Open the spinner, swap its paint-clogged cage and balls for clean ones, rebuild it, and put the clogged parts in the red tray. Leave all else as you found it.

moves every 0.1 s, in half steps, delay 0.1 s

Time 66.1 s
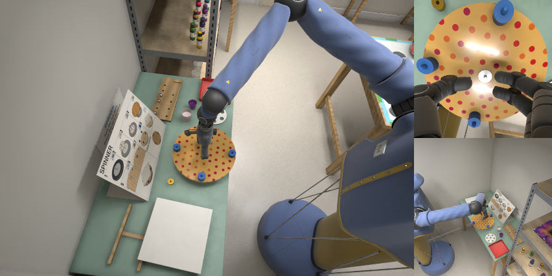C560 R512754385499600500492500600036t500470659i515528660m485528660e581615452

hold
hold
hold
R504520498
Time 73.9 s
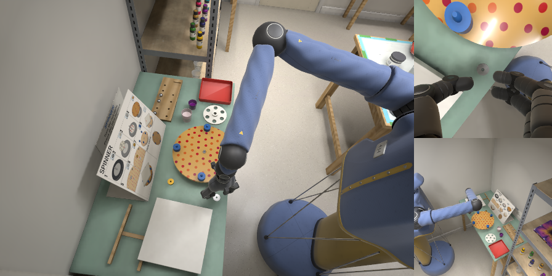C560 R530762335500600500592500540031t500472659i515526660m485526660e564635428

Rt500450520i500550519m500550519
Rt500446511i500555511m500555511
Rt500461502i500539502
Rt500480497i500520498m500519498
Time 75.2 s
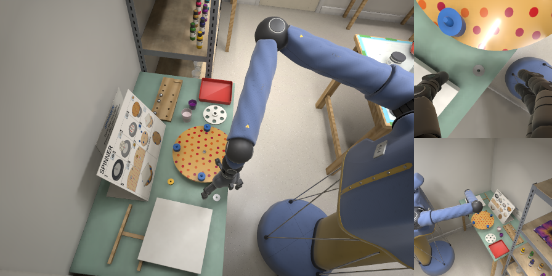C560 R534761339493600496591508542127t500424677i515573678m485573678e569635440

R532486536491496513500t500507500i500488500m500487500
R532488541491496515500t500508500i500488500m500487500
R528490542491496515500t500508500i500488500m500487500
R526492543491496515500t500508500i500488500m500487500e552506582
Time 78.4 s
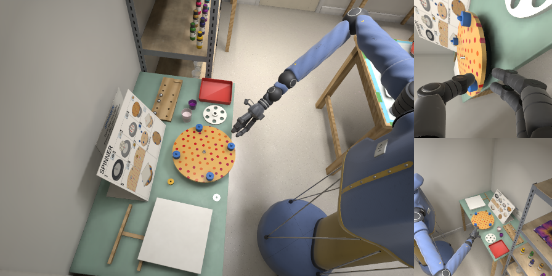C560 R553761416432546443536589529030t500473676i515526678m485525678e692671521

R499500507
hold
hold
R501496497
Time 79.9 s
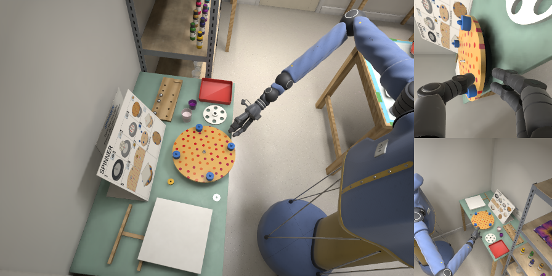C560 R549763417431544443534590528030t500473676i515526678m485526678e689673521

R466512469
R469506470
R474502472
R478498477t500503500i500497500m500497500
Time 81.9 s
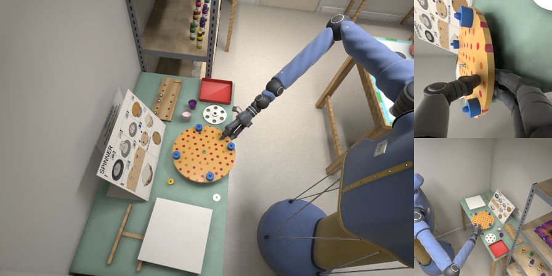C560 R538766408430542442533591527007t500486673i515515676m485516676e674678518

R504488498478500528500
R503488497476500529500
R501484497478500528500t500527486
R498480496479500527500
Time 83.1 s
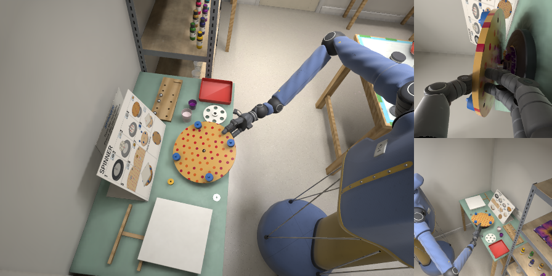C560 R538754407424491436493600494007t500482676i515511674m485512674e677698514

R500448496499500503500
R500440496500500500500
R498440495502500499500
R496442495504500498500
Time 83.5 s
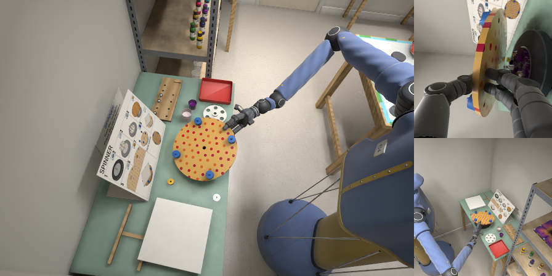C560 R538744407423493436495600496008t500482676i515512675m485512674e679692516

R498462496
R501482497498500501500
Rt500533480i500485495m500485495
hold
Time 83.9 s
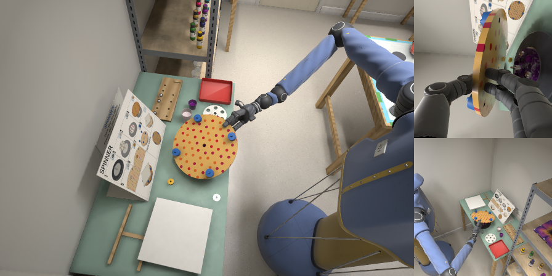C560 R537739407423497436498600498008t500482676i515512675m485512674e681687517

R499496494496498506500
R490494474496496506500e472506497
R478492446497492503500e448508493
R465488417497488503500e431518488
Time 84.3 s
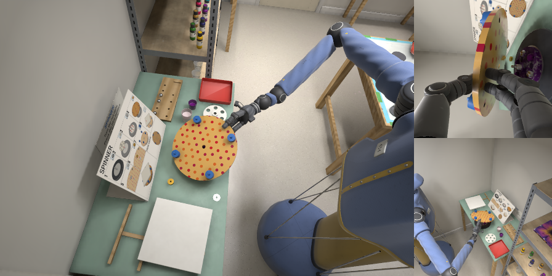C560 R536739404424497435497600498008t500482676i515512675m485512675e679687517

R456488399497486503500t500534479i500485495m500485495
R455486391497486503500
R454484389497484503500
R455486391499484503500e398514465
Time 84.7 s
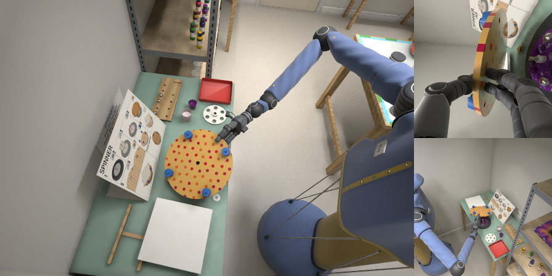C560 R527737383431497427498600498008t500483676i515513675m485513675e662691513

R454486389499484503500e395508462
R452486390499484503500e399514456
R454488389497484503500
R454488389497484503500
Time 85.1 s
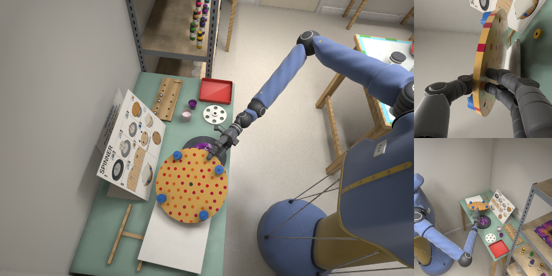C560 R517735360441499420499600499008t500483676i515513675m485513675e640693505

R457488390497486503500
R455486391498486501500e406506439
R456486393498486501500t500534478i500485495m500485495e407500435
R460498402498486501500e417508434
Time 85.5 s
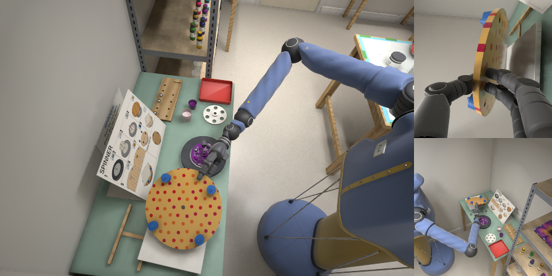C560 R508734337450500413499600500008t500483676i515513675m485513675e619695493

R467514418496488502500e441526443
R479530450e468536459
R494542481497498503500e492536477
R503546503505500498500e501510497
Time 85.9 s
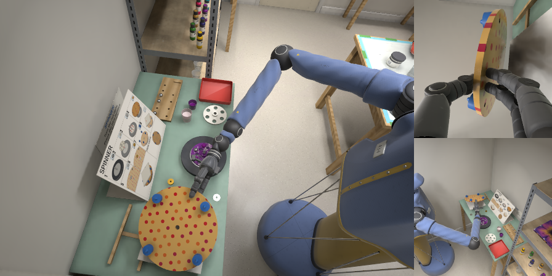C560 R502738323456500410500600500008t500483676i515513675m485513675e605696480

R507542510516500493500e499480507
R507534510524502489500e494458511
R507532510525502488500e488450508
R508532507526500486500i500482494m500482494e484448503
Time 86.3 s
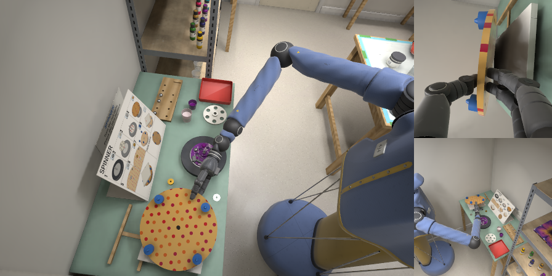C560 R503748325456515411506599514006t500486674i515515676m485515676e604693481

R506532508526500486500e479444498
R505532506527500488500t500528482i500480492m500480492e477448493
R504532505527500488500t500525484i500481492m500481492e471448485
R503528503527500488500t500520489i500484494m500484494e469452479
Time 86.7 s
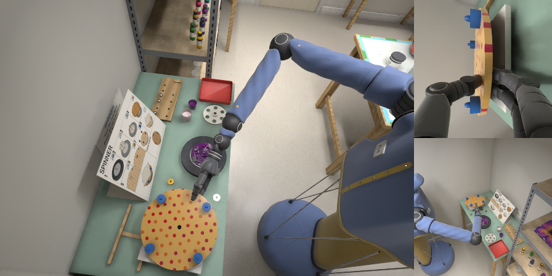C560 R504756327459536416515593532005t500490672i515517678m485517678e599681480

R502528504530500484500t500513493i500489496m500489496e467452476
R503528501527500483500t500504498i500495498m500495498
R503526501525500487500t500498501i500499499m500499499
R502516499516500493500t500496501i500499499m500500499
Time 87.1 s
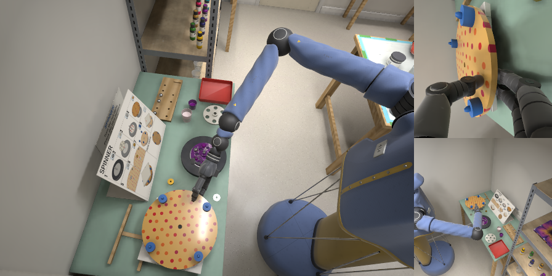C560 R504763328463555425524584549007t500491671i515520679m485520679e593672476

Ri500499499
hold
R502496499i500497499
Rt500499501
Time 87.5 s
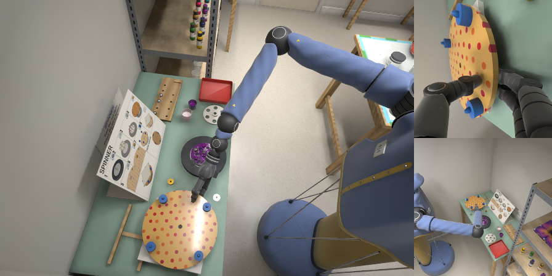C560 R504765328465559428526581553012t500487672i515522679m485522679e590669473

R501504497507500497500t500493502i500502498m500501498
R499514494516500493500t500493503i500499498m500499498
R499516494516500493500t500488504i500505498m500505499
R503510497t500493503i500501499m500501499
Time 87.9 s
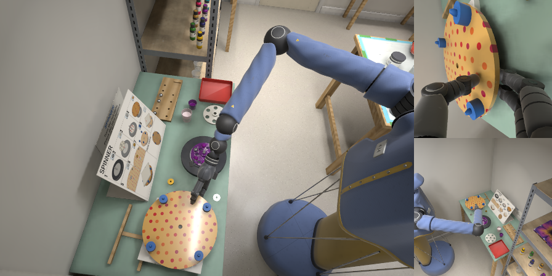C560 R504768328466565432528576558019t500481674i515523678m485523678e588666471

R505502502507500497500t500489502i500507500m500507500
R504498505511500495500t500494501i500502501m500501501
R503496503516498493500t500489501i500507501m500507501
R503498503518500492500t500498500i500501500m500501500
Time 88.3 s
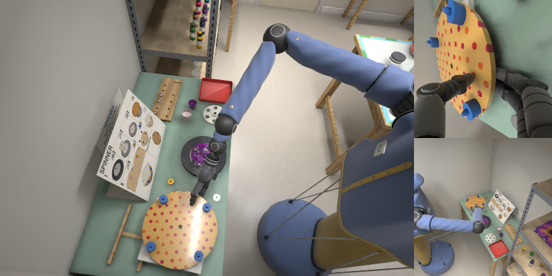C560 R505769329469572437531570564036t500470677i515528678m485528678e584660467

R503496503516500493500t500494500i500507500m500507500
R504496505516500491500t500500499i500501500m500501500
R505494506516500493500t500496500i500506500m500506500e481460473
R505492506515500493500e481460473
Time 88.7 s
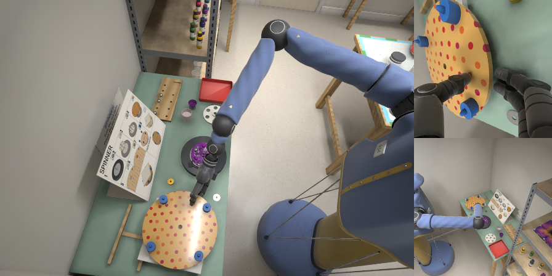C560 R505769331474580446535560572044t500466676i515532678m485532678e580652461

R506486508511500495500
R505476506
R506474504
R500460500
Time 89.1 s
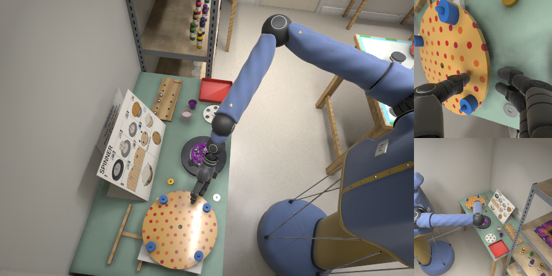C560 R506765333475583449536556574050t500464677i515536678m485536678e579646460

R501460497
R501464497
R501474497
hold
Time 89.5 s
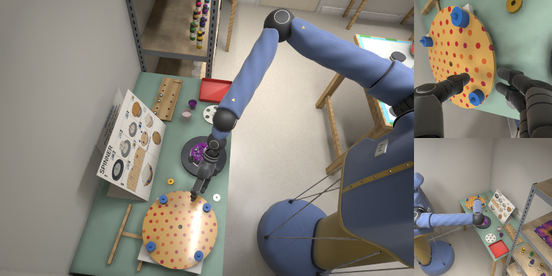C560 R506758333475583450536556574050t500464677i515536678m485536678e580643461

R501494497
hold
hold
Rt500496501i500503501m500503501
Rt500482504i500517504m500517504
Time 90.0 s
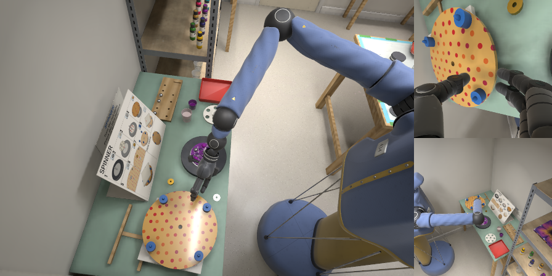C560 R506757333475583449536556574050t500463677i515536678m485536678e580642461

Rt500466505i500534504m500534504
Rt500454500i500547500m500547500
Rt500460496
Rt500476495i500524495m500524495
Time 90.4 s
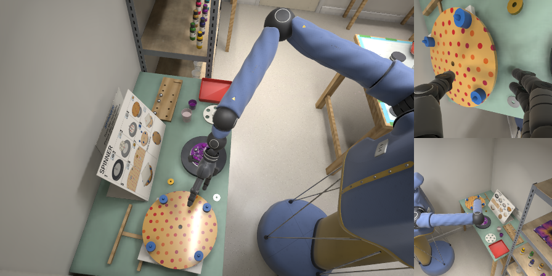C560 R506757333475583449536556574127t500425681i515574682m485574682e580642461

Rt500490497
hold
Rt500500499i500501499m500501499
R502488510504500498500t500504499i500495500m500495500
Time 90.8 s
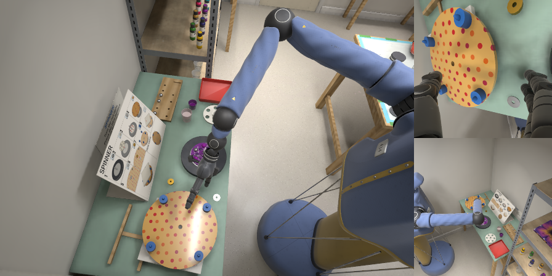C560 R506757333475583449536556574153t500409677i515590678m485590678e580642461

R505472531509500496500
R508458556518500492500t500504500i500495500m500495500
R512456580525500488500t500504500i500496500m500496500
R514462595528500485500t500504502i500498501m500498501e511418491
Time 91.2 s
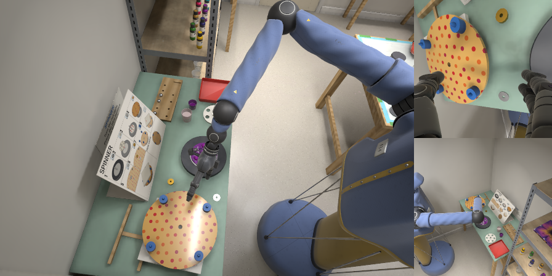C560 R508752342479588457538548579148t500413677i515584678m485584678e582635462

R514474603532500483500t500514504i500490503m500490503
R515490605534500482500t500502501i500497501m500497501
R515504605534500482500t500510502i500491502m500491502
R514520603532500483500t500494497i500505498m500505498
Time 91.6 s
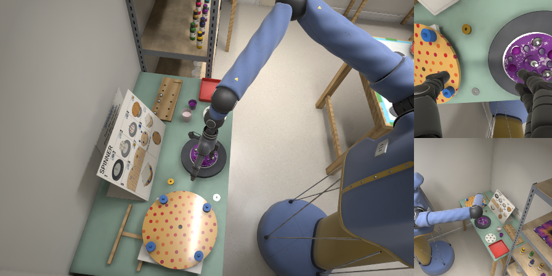C560 R511748364489597477543526587133t500422679i515577680m485577680e584619460

R512532600533498485500t500504500i500498500m500498500e483476462
R510538581527500488500t500493497i500506498m500506498e478490462
R509538559522500490500
R507526534515500493500t500495498
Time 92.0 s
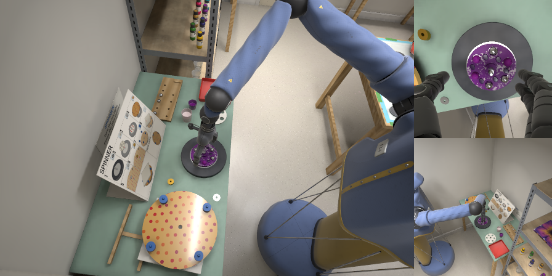C560 R513755384498600495544505590136t500421678i515579679m485579679e583614455

R504512514
hold
hold
R502500495
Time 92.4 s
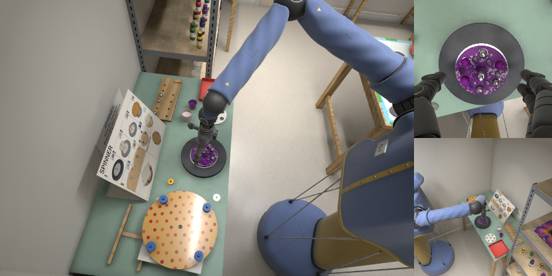C560 R514758387500600500544500590142t500417676i515581678m485581678e581614452

R504516494
R505532491
R505542491
R504542494
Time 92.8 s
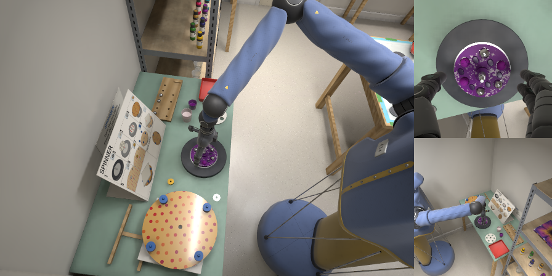C560 R514763386500600500544500590142t500417676i515581678m485581678e580617452

R503536497
R503530497
R501516497
R501504497
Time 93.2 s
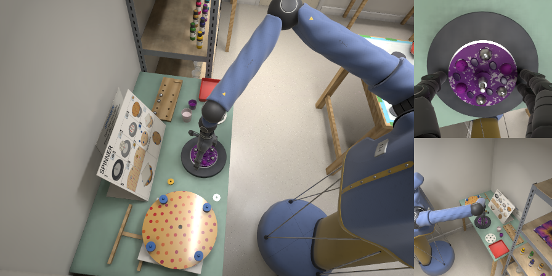C560 R514770386500600500544500590142t500417676i515582678m485582678e577623451

Rt500510500i500492500m500492500
Rt500513500i500488500m500488500
Rm500488500
Rt500509500i500488500m500488500
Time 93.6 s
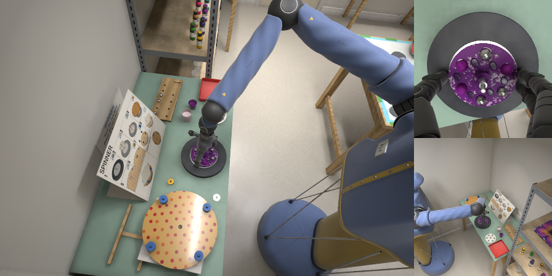C560 R514770386500600500544500590129t500424676i515575678m485576678e577623451

Rt500499502i500498501m500498501
Rt500505503i500494502m500495502
Rt500511504i500491503m500491503
Rt500513502i500490502
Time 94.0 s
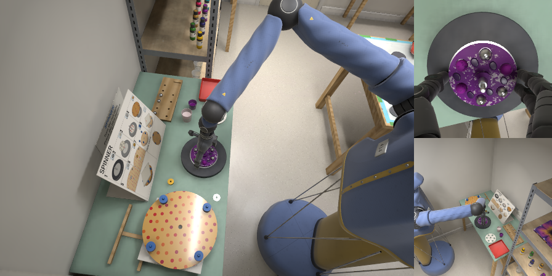C560 R514770386500600500544500590127t500424677i515574678m485573678e577623451

R501502497t500515501i500487501m500488501
R502496499t500515501m500488501
R502490499i500487501
R503482497
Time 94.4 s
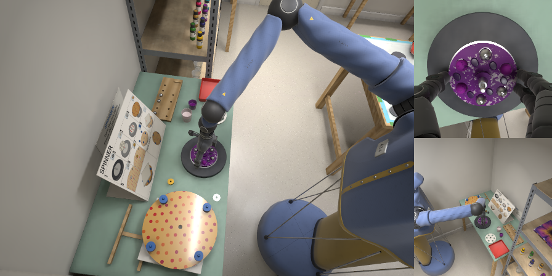C560 R514770386500600500544500590125t500425677i515572678m485572678e578622451

R503474497
R503470497
R501464497e507478501
R501462497e506476499
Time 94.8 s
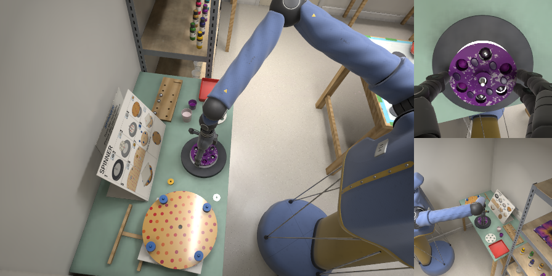C560 R514765386500600500544500590125t500425677i515572678m485572678e579620452

R499460498e507478501
R499458498e507480501
R501462497e507482501
R503466497e508484503
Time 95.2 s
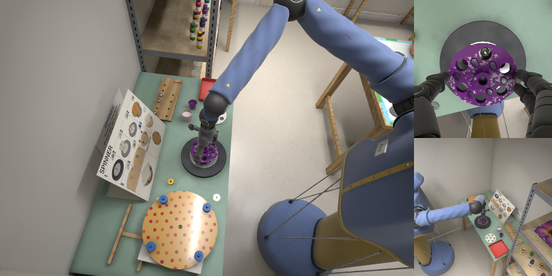C560 R514757386500600500544500590125t500425677i515572678m485572678e580614452

R501476497e502494499
hold
hold
hold
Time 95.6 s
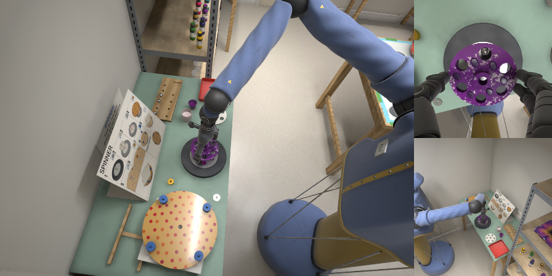C560 R514754386500600500544500590125t500425677i515572678m485572678e582611452

hold
hold
R505498526500504500500
R509500559500508500500
R513502591500510500500e537504558
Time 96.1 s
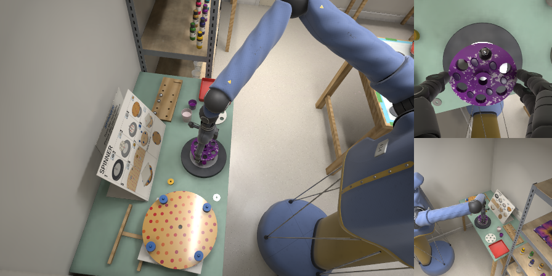C560 R515754390500600500545500589125t500425677i515572678m485572678e584612456

R513504606500512500500e542512564
R514504612500514500500e551538582
R515504614500514500500e555540583
R515504616503514501500
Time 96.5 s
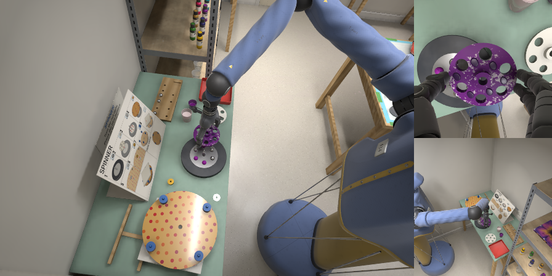C560 R517755409500600500552500585125t500425677i515572678m485572678e592615468

R515502614503514501500
R516502613502514499500e554538566
R515504616502514499500e556542565
R516506618502514499500
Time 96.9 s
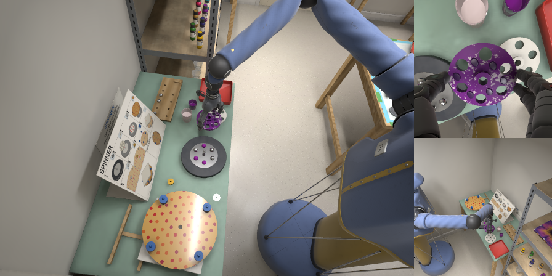C560 R520757437500600500562500579125t500425677i515572678m485572678e607622486

R514504617503514501500
R514502612503514501500e546530543
R514502612503514501500e549542546
R517504615502514499500
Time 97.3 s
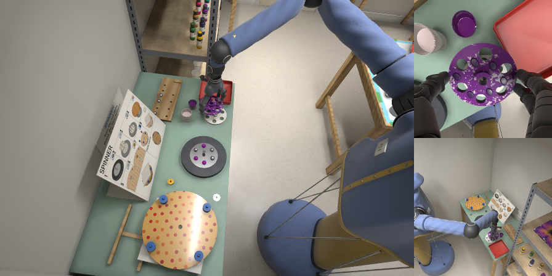C560 R522758459500600500568500573125t500425677i515572678m485572678e615625493

R517504615502514499500
R514502612503514501500
R512506604503514501500
R511516576500510500500
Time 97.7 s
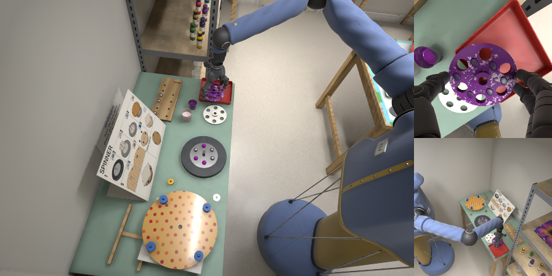C560 R525760483500600501575499566125t500425677i515572678m485572678e624630500

R506524543500506500500
R503516516503502501500
hold
R503494497
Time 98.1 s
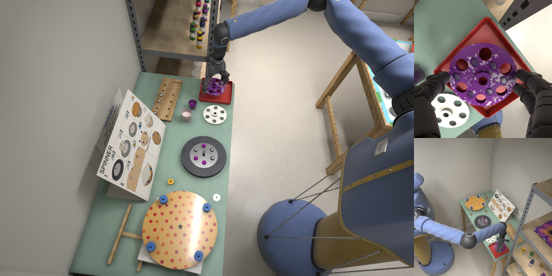C560 R527764495500600500579500562125t500425677i515572678m485572678e627633502

hold
R501496497
hold
hold
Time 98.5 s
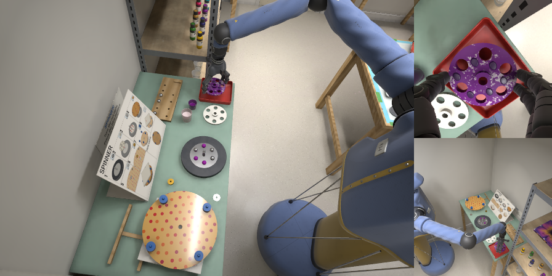C560 R527764495500600501579499562125t500425677i515572678m485572678e627633502

R500496496
hold
hold
hold
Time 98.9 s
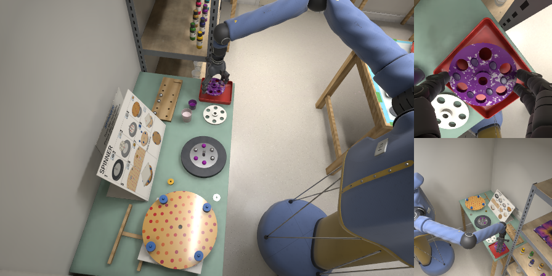C560 R527764495500600501579499562125t500425677i515572678m485572678e627633502

R500504491
R498512486
R498522486500502500500
R500526491e484520494
R503528497500500500500e487518495
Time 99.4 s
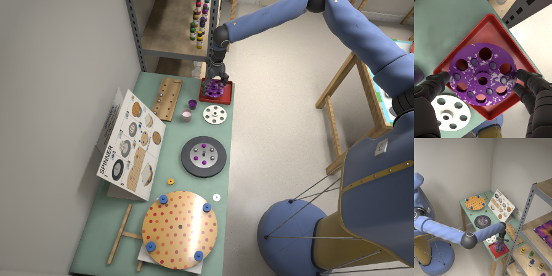C560 R526767493500600501579499561125t500425677i515572678m485572678e625635502

R502524499
R502518499
R502514499
R501506497
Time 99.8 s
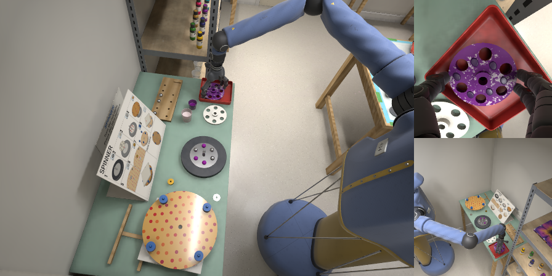C560 R526774493500600501579499561125t500425677i515572678m485572678e624638501

R501502497t500511501i500490501m500492501
R501502497t500504501i500497501m500497501
Rt500499500i500501500m500501500
Rt500498500i500502500m500502500
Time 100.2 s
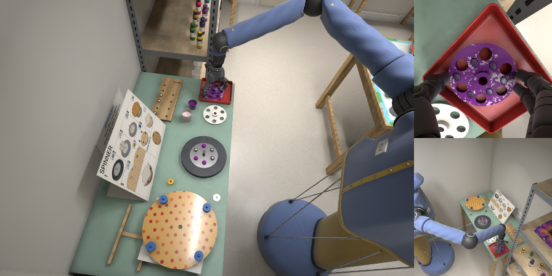C560 R526774493500600501579499561125t500425677i515573678m485572678e623638501

Rt500497500i500503500m500503500
Ri500503500m500503500
Rt500498500m500503500
Rt500498500m500503500
hold
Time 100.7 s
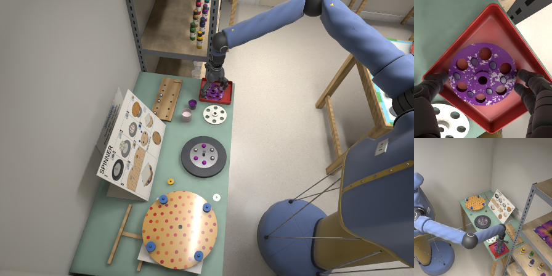C560 R526774493500600501579500561133t500421677i515577678m485576678e623638501

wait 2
R503488497
R503472497t500506500i500496500m500497500
R499456489t500514500i500488500m500488500
R499450478498498501500
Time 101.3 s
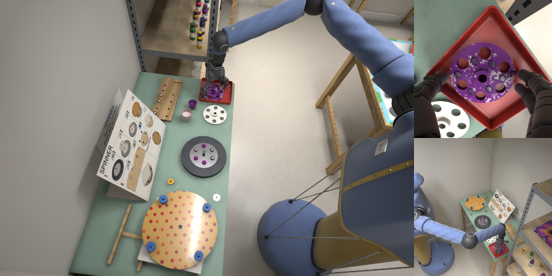C560 R526771493500600501579500561130t500423677i515575678m485575678e624637501

R496454458498496501500t500509500i500488500m500488500
R496464443496494502500t500505500i500488500m500488500
R493476431496492502500i500488500m500488500
R492480429496492502500t500505500i500488500m500488500e484494490
